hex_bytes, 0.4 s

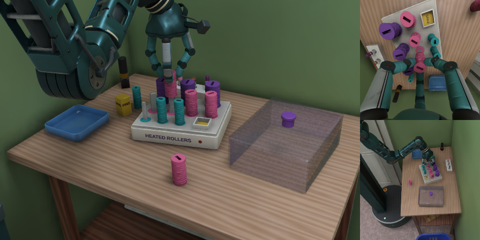R -42 365 873, -1 100 1, -89 0 -45, 23, tips 0 -19 152, 16 9 152, -18 10 152. Camera 1309, -3 49 87, 100 5 0

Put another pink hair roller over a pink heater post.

802803877800800800F1D800800800800800800800800800
